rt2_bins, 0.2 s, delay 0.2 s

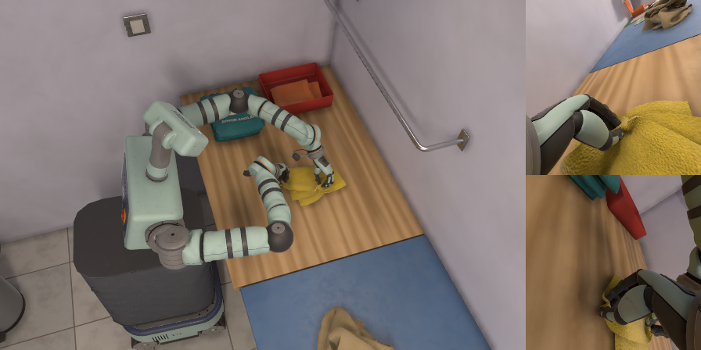R 531 67 815, 18 -16 -97, 69 73 1, 9, tips 13 28 105, 17 50 105, 3 48 105. L 667 18 825, -16 -17 -97, -72 69 0, 4, tips 13 -34 102, 17 -50 104, 4 -52 104. Base. Camera 249 -884 2265, 12 56 -82, 98 -22 0

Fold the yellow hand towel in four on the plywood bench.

0 128 128 138 128 128 128 255 128 129 129 128 128 128 128 125 128 128 128 138 128 128 128 255 128 127 127 128 128 128 128 130 128 128 128 128
